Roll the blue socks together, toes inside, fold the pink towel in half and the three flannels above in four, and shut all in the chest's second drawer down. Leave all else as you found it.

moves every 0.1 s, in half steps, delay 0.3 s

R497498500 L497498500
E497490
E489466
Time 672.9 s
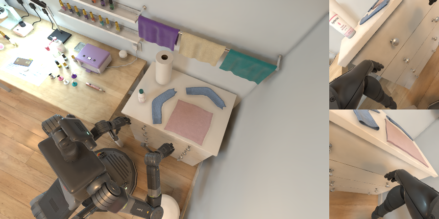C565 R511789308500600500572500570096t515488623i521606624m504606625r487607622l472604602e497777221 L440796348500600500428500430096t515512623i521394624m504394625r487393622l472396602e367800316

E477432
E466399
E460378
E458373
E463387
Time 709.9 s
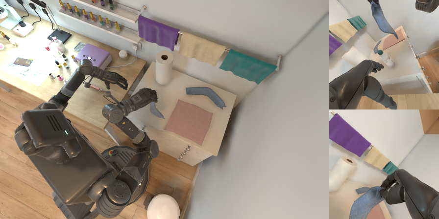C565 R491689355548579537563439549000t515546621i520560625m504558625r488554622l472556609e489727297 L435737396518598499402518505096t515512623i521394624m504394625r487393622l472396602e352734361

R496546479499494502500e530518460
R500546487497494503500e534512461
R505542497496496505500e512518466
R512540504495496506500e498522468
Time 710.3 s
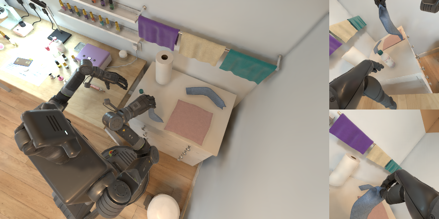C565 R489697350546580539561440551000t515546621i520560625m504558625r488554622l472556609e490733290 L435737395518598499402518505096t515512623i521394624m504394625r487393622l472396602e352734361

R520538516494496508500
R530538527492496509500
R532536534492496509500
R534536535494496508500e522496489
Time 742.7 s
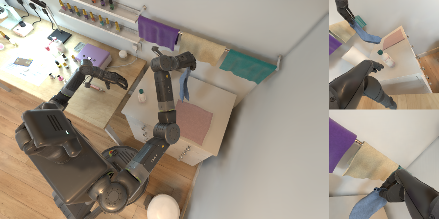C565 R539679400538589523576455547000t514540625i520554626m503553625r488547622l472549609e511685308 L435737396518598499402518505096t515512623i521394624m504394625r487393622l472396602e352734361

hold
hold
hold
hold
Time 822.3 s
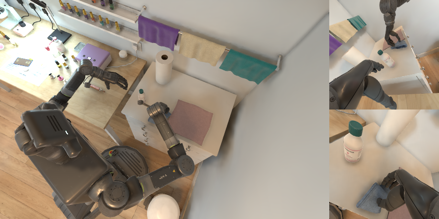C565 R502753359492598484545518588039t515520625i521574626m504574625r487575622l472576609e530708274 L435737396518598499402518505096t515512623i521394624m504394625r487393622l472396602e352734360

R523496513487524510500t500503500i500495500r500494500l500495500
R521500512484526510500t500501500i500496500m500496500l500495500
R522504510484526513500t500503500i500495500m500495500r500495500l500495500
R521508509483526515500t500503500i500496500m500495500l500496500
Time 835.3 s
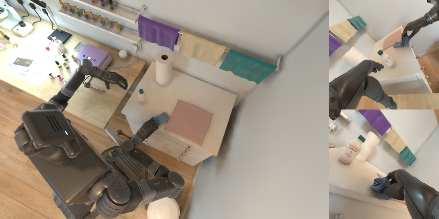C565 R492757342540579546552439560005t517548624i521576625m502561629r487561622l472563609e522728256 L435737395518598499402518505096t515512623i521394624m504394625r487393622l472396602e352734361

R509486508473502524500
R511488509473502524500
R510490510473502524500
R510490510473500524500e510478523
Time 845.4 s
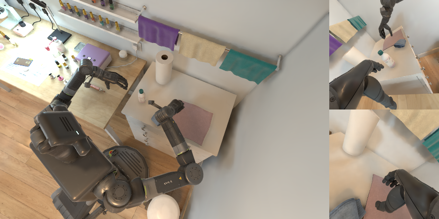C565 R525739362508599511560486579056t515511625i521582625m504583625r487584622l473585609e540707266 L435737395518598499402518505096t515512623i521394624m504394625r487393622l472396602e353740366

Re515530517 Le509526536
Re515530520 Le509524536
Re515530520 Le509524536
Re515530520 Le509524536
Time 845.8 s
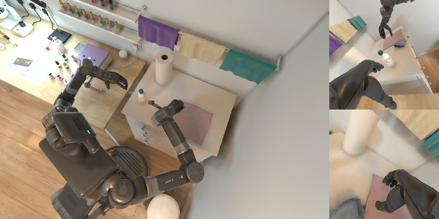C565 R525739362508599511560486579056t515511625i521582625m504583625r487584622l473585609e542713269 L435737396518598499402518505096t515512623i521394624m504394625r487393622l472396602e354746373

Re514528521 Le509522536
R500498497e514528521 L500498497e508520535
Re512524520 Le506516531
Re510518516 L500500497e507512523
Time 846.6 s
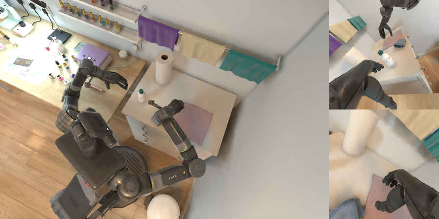C565 R525739363508599511560486579056t515511625i521582625m504583625r487584622l473585609e548724276 L435737396518598499402518505096t515512623i521394624m504394625r487393622l472396602e358753386

hold
hold
Re495516506
R498500499e485544516
R498500499e473566524
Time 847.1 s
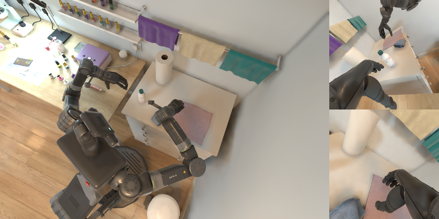C565 R525739362508599511560486579056t515511625i521582625m504583625r487584622l473585609e548725277 L435737396518598499402518505096t515512623i521394624m504394625r487393622l472396602e358754387

Re466572526
Re462570528
Re458568530
R501500496e455564530
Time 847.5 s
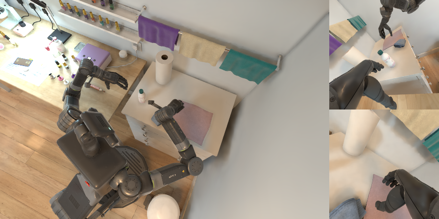C565 R524739363508599511560486579056t515511625i521582625m504583625r487584622l473585609e546732280 L435737396518598499402518505096t515512623i521394624m504394625r487393622l472396602e358754387

R504500488e477538510
R509502476e505508481
R517502460502502501500e529488451
R522504448e536484434
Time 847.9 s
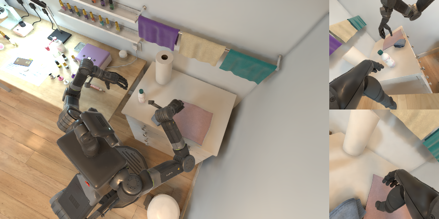C565 R525740363508599511560487579056t515511625i521582625m504583625r487584622l473585609e538745285 L435737396518598499402518505096t515512623i521394624m504394625r487393622l472396602e358754387

R527508432503502503500e539486413
R529512420503502503500e531498401
R529518413503502505500e520510395
R528520412503502505500
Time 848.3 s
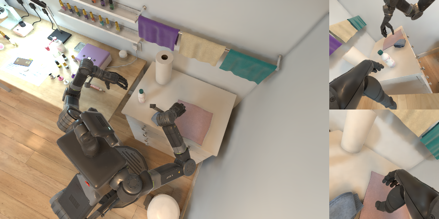C565 R527740356507599512560486579056t515511625i521582625m504583625r487584622l473585609e541745278 L435737396518598499402518505096t515512623i521394624m504394625r487393622l472396602e358754387

R526524413502502504500
R524524414502504504500
R521526414499502502500
R519530413494502501500
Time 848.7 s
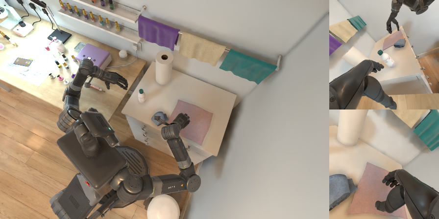C565 R533744341505599514562486577056t515511625i521582625m504583625r487584622l473585609e546746258 L435737396518598499402518505096t515512623i521394624m504394625r487393622l472396602e358755387

R518534411490500500500
R514540413489502501500
R505546421489500501500e470470394
R494550434490500502500e468472410
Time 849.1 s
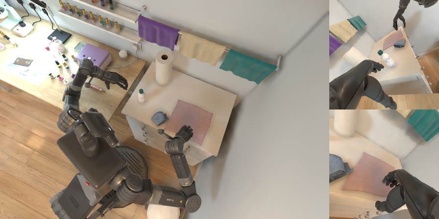C565 R537749324504599513563487577056t515511625i521582625m504583625r487584622l473585609e544746235 L435737395518598499402518505096t515512623i521394624m504394625r487393622l472396602e358754387

R487560446491498505500
R484570453492496509500
R477580461494494511500
R475584467496494512500
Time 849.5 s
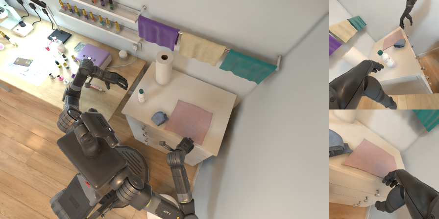C565 R539758308503600506563493577056t515511625i521582625m504583625r487584622l473585609e539740214 L435737395518598499402518505096t515512623i521394624m504394625r487393622l472396602e358754387

R479584478504494514500
R486580486514496514500
R489576491524498515500
R491574492530498517500
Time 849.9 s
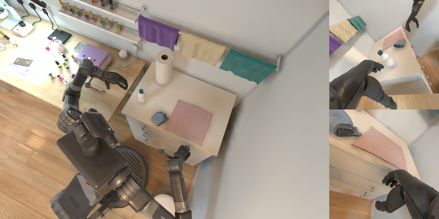C565 R534773300497600502561500579056t515511625i521582625m504583625r487584622l473585609e533733201 L435737395518598499402518505096t515512623i521394624m504394625r487393622l472396602e358754387

R492570494533498516500
R497566495534500515500
R499556494535506508500
R503550493534514502500
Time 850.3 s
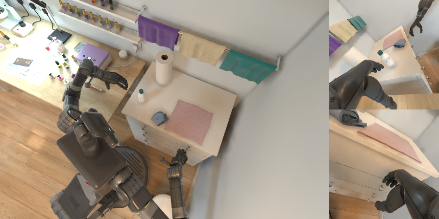C565 R532789299486598515559496581056t515511625i521582625m504582625r487584622l473585609e527729193 L435737395518598499402518505096t515512623i521394624m504394625r487393622l472396602e358754387

R506546492534518499500
R509544495531518500500
R512542494531518500500
R517538495531518500500
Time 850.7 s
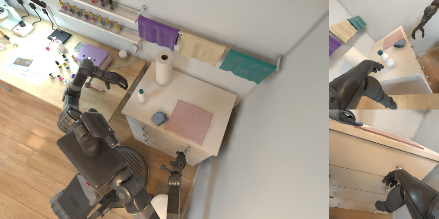C565 R532800298481591538562481576056t515511625i521582625m504582625r487584622l473585609e514739187 L435737395518598499402518505096t515512623i521394624m504394625r487393622l472396602e358754387

R517538495534518499500
R518536497532518498500
R517538495531520497500
R517538495529522495500
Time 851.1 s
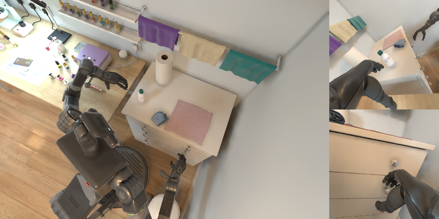C565 R534808298487580558571466562056t515511625i521582625m504582625r487584622l473585609e499752186 L435737395518598499402518505096t515512623i521394624m504394625r487393622l472396602e358754387

R515538497526524493500
R515538497523526490500
R517538498522528489500
R518538497523528488500
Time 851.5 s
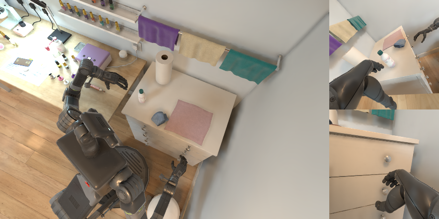C565 R538815298497566575577453544056t515511625i521582625m504582625r487584622l473585609e487762190 L435737395518598499402518505096t515512623i521394624m504394625r487393622l472396602e358754387

R518538499523528488500
R521538499520526488500
R520532501519524489500
R518528499518520491500
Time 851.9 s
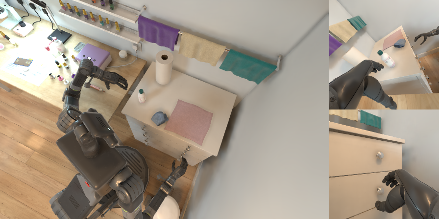C565 R542822298516552584579442521056t515511625i521582625m504582625r487584622l473585609e475774200 L435737395518598499402518505096t515512623i521394624m504394625r487393622l472396602e358754387

R513522500513516493500
R510516500509512495500
R506508499504508498500
hold
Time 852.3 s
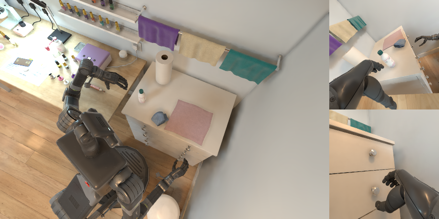C565 R546828298533539586576435500056t515511625i521582625m504582625r487584622l473585609e470782212 L435737395518598499402518505096t515512623i521394624m504394625r487393622l472396602e358754387

hold
hold
hold
hold
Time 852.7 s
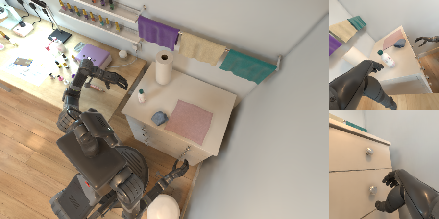C565 R548830298539534585574434493056t515511625i521582625m504582625r487584622l473585609e469784217 L435737395518598499402518505096t515512623i521394624m504394625r487393622l472396602e358754387

R500500503
hold
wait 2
R511502519
R521504540
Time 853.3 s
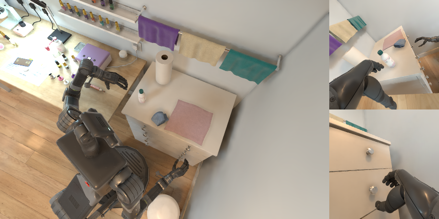C565 R548830298539535585574434493056t515511625i521582625m504582625r487584622l473585609e469784217 L435737395518598499402518505096t515512623i521394624m504394625r487393622l472396602e358754387

R527506555501500498500
R525508551
R516504534
hold
hold
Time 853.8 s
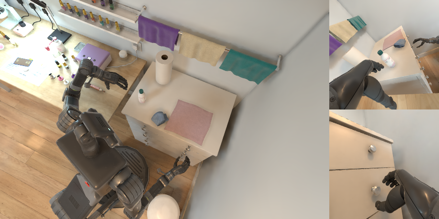C565 R551831304539534585574433493056t515511625i521582625m504582625r487584622l473585609e472786222 L435737395518598499402518505096t515512623i521394624m504394625r487393622l472396602e358754387

hold
hold
hold
R503500503
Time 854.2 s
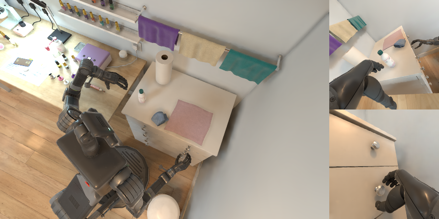C565 R553832309539534586574433493056t515511625i521582625m504582625r487584622l473585609e474788226 L435737395518598499402518505096t515512623i521394624m504394625r487393622l472396602e358754387

R505500507
R506498512
R506498512
R506500512
R505500509
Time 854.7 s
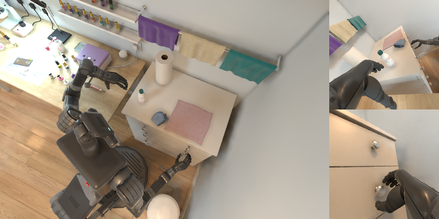C565 R553832310539534586574433492056t515511625i521582625m504582625r487584622l473585609e474788227 L435737395518598499402518505096t515512623i521394624m504394625r487393622l472396602e358754387

hold
R500500500
R501500498
hold
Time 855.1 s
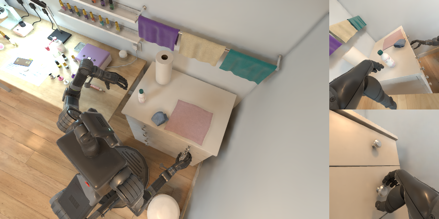C565 R554832311539534585574433492056t515511625i521582625m504582625r487584622l473585609e475788229 L435737395518598499402518505096t515512623i521394624m504394625r487393622l472396602e358754387

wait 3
R500498497t500502500i500497500m500497500r500497500l500498500
R500498497500502503500t500507500i500492500m500492500r500492500l500493500
Rt500511500i500488500m500488500r500488500l500489500
Rt500503500i500497500m500497500r500493500l500494500
Rt500508498i500496499m500498499r500494500l500495500
Rt500501500i500498500m500497500r500498500l500499500
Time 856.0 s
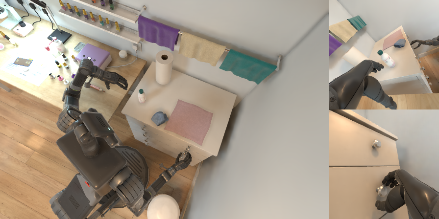C565 R554832311539534585574433492050t515514625i521579625m504579625r487580622l473581609e475788228 L435737395518598499402518505096t515512623i521394624m504394625r487393622l472396602e358754387

Rt500503500i500496500r500498500l500497500
Rt500505500i500498500m500499500
Rt501517496i500492498m500496498
Rt502525493i499488497m500494498r500496500l500496500
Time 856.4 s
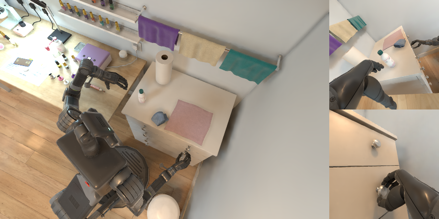C565 R554832311540534585575434492034t515522624i521571625m504572625r487571622l473573609e474788228 L435737395518598499402518505096t515512623i521394624m504394625r487393622l472396602e358754387

Rt502518495i499490498m500496499
Rt502519494i499488497m500496499
Rt502522493i500487497m500495499
Rt503525491i500486496
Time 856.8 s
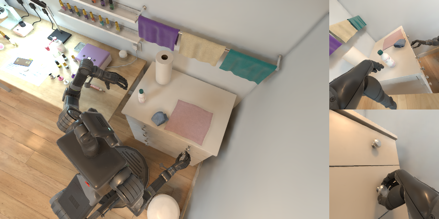C565 R554832311539534585575434492026t515527624i521569625m504568624r487568622l472570610e474788228 L435737396518598499402518505096t515512623i521394624m504394625r487393622l472396602e358754387

hold
Rt502527491i499484496m500492498r500497500l500497500
Rt502526491
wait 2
R501498496
R498498490
R496498486
R495498483
R495498481
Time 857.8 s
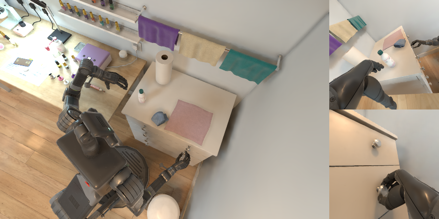C565 R554832311539534585575434492025t515528624i522568625m503567625r487563622l472565610e474788228 L435737396518598499402518505096t515512623i521394624m504394625r487393622l472396602e358754387

R493498477
R492498475
R492498475
R493498477
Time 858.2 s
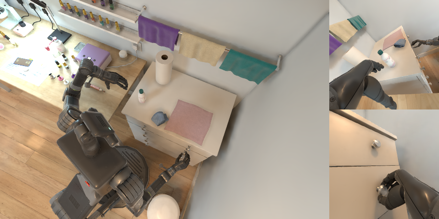C565 R553832310539534585575434492025t515528624i522569626m503568625r487563622l472565610e474788228 L435737396518598499402518505096t515512623i521394624m504394625r487393622l472396602e358754387

R494498479
R495496481
hold
hold
